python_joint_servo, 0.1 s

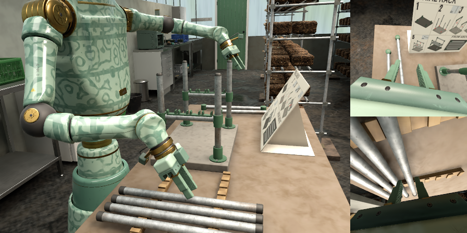R joints 11 33 -18 94 42 -70 40, 493 -332 58, 53 0 -85, 0 100 0, 32. L joints 80 73 -88 71 -90 51 -37, 560 537 265, 56 -15 -81, -26 -97 0, 44. Torso joints 404. Base. Camera 662 -987 483, -28 91 -30, 96 28 -4
right.servo_j([0.185, 0.573, -0.319, 1.638, 0.731, -1.220, 0.695])
right.gripper.move(0.032)
left.servo_j([1.392, 1.272, -1.529, 1.245, -1.575, 0.898, -0.647])
left.gripper.move(0.044)
torso.move(0.404)
base.move(0.000, 0.000, 0.000)

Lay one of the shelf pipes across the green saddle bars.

right.servo_j([0.227, 0.537, -0.344, 1.527, 0.693, -1.146, 0.652])
